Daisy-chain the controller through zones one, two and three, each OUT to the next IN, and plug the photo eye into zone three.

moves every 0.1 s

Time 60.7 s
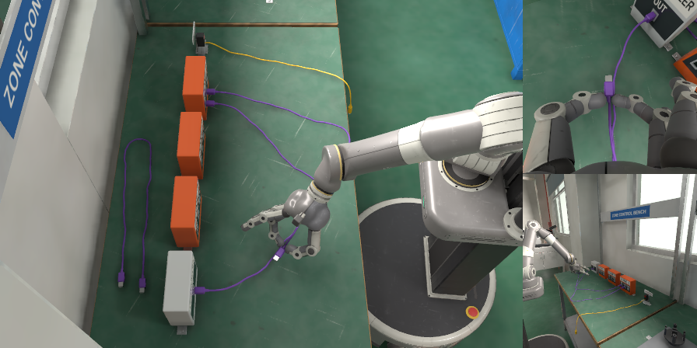C560 R515817380454578457424490565008t500482658i530605671m500514660r470606671e611691386

R481500509500519501500t500511494r500501499
R481499509500518501500m500483490r500499500
R481499509500518500500t500512493m500482489r500498501
R481500510500519500500
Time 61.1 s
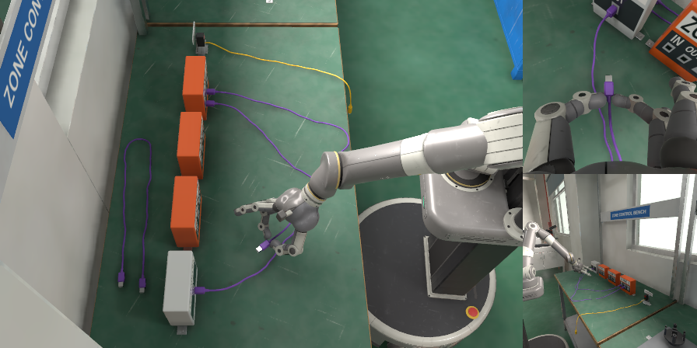C560 R506817385444578472446491583008t500482658i530605671m500514661r470606671e612694380

R481500510501519501500m500481488r500499501
R481500509501519501500
R481499508500519500500t500513492i500498501m500479487r500498501
R482500509500518500500
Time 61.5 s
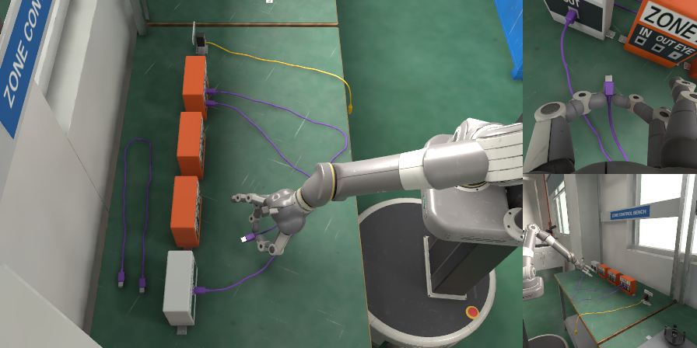C560 R497817389438578489472491596008t500482658i530605671m500514661r470605671e611698375

R483500509500517500500t500514491i500497502m500478486r500497501
R484500506500514500500e492503501
R485499506501512500500t500515490i500497502m500477485r500498501e493506496
R481501505500511500500i500497502r500497502e490514487
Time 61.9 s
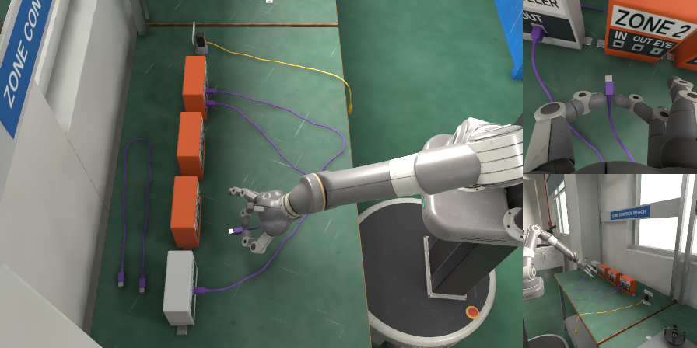C560 R491817393437578502492491599008t500482659i530602673m500514661r470602673e608700375

R472505505500510501500t500516490i500496502m500476484r500496502
R467509504500507501500m500475483
R469509501500504500500t500517489i500497501
R478505502m500474482r500498501
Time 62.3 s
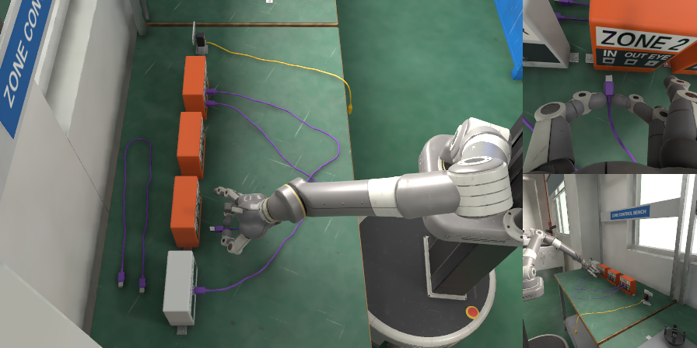C560 R478819394438577510505490599008t500482659i530598675m500514660r470598675e600712365

R491502500
Ri500498501m500474483r500497501
R501499500t500514491i500496502m500479487r500495502
Rt500510493i500493503m500484491r500493503
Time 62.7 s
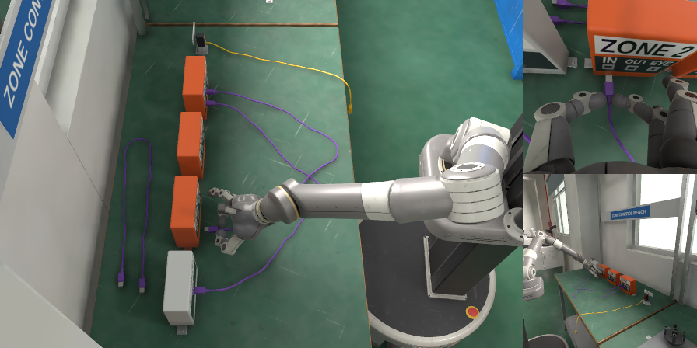C560 R474820395438578511505490599008t500482659i530596676m500514661r470595676e598714364

Ri500514492m500485491r500512494
Rr500516491
Rt500510494i500516491r500516491
Ri500515490r500516490
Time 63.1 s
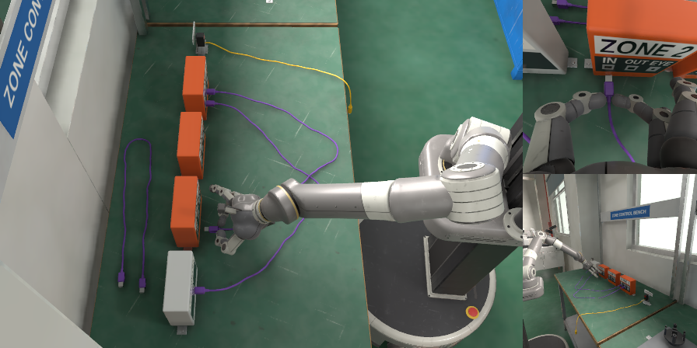C560 R474820395438577511505491599008t500482659i530608669m500514661r470606669e598714364

Ri500514490r500513491
Ri500512491r500511492
Ri500508494r500509493
Ri500506495
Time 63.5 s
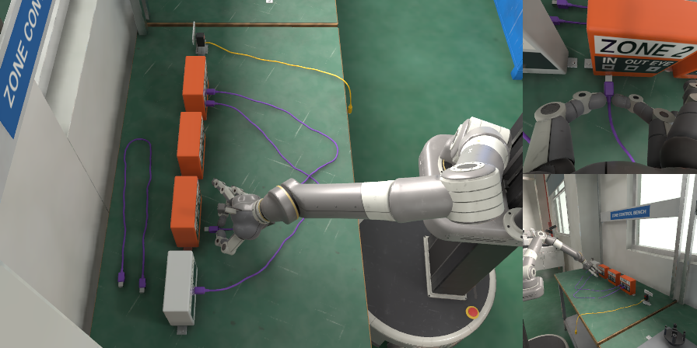C560 R474820395438577511505491599008t500482659i530621660m500514661r470619661e598714364

hold
hold
R494500500499500501500
R490500500
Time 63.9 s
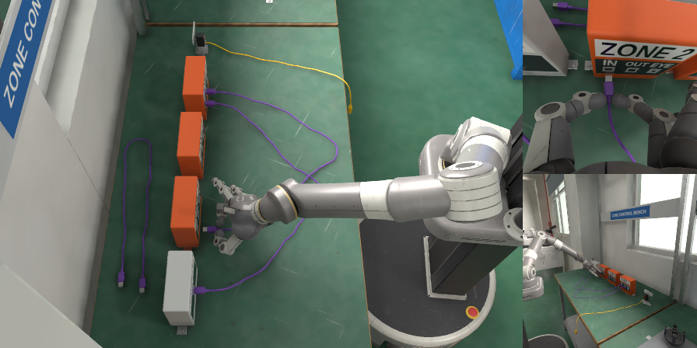C560 R473820395437577510505491599008t500482659i530626656m500514661r470624657e597714365

R490501500499500501500
R493500499
R494499500
R495500501
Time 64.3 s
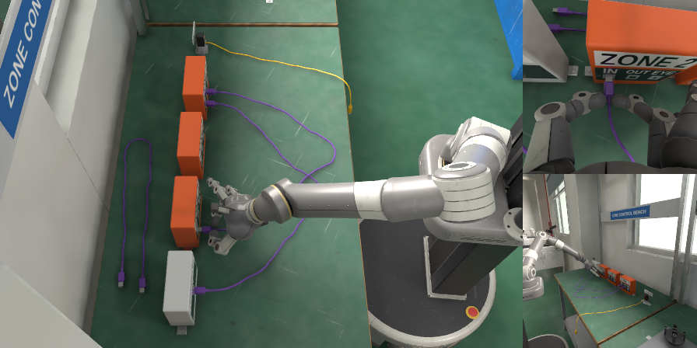C560 R470821394437577510505492600008t500482659i530626656m500514661r470624657e595715365

hold
hold
R494501501r500502498
R490501501
R488501501
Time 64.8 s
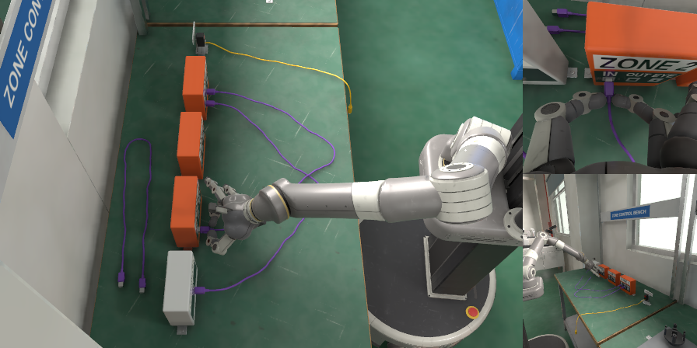C560 R468821395437577509505492600009t500482658i530626656m500514660r470625656e593716365

R488501502
R485502502
R485503502
R489504502
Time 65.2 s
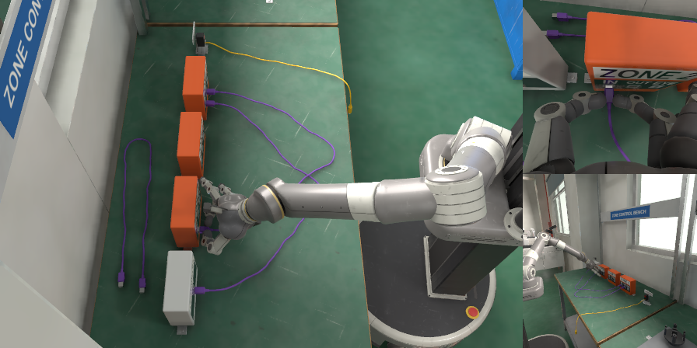C560 R465821395436577509505492600009t500482658i530626656m500514659r470626655e591718365

hold
hold
hold
R497501501t500505498m500492497
R498500500t500500499m500499500
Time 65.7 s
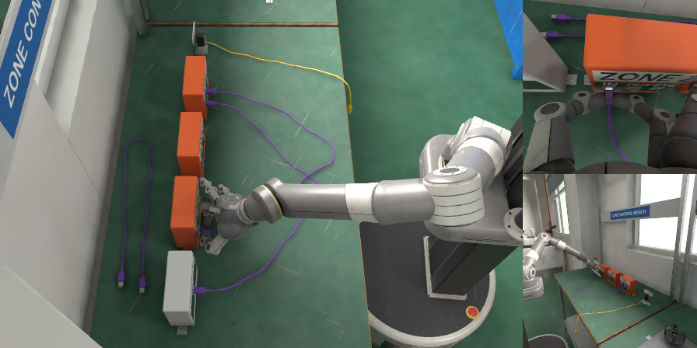C560 R464821395437577509505492600009t500482658i530626655m500514659r470626655e591719365

R498500500t500498500m500501500
R499500500t500497500m500503500
R502501500500501500500t500496500m500505500
R506502500499503499500t500496500
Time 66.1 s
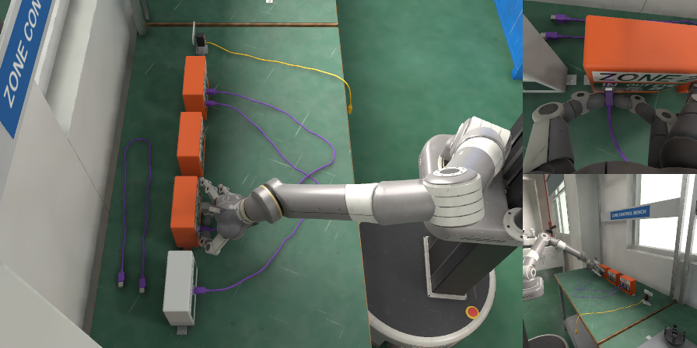C560 R464821395436577510506492600012t500480658i530626655m500516659r470626655e591719364

R508502501499504498500t500498500
R507501501500504498500m500502500r500499501
R505502501500504499500i500499501
R504504500500503499500
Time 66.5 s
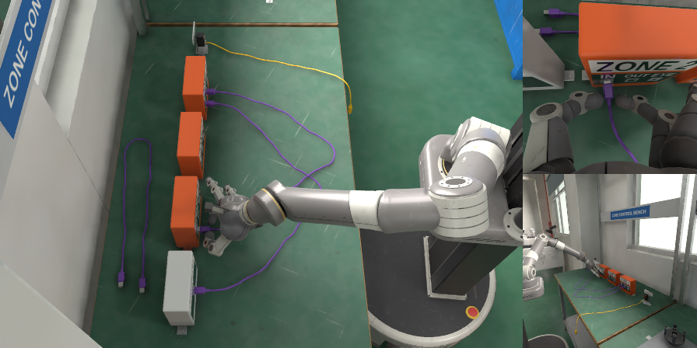C560 R467821395439578513511493599019t500477657i530626655m500519659r470626655e594722360

Rr500499501
R500501501500501500500
hold
R500500500
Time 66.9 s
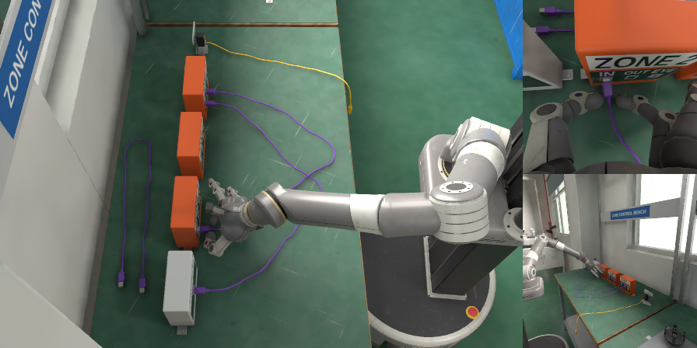C560 R468822395440578514514493599019t500477658i530625656m500520659r470625656e594723359

Rt500504500m500497500
Rt500505500m500496500
hold
Rt500504500m500496500
Rt500498500m500496500
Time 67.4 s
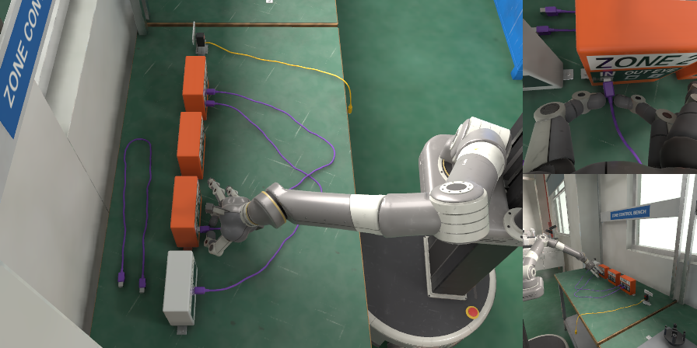C560 R468822395440578514514493599011t500482658i530625656m500516659r470625657e594723359

Rm500496501
Rt500502498i500499501m500495498r500499501
Rt500512494i500494505m500484490r500494505
Rt500516491i500493506m500478485r500493506
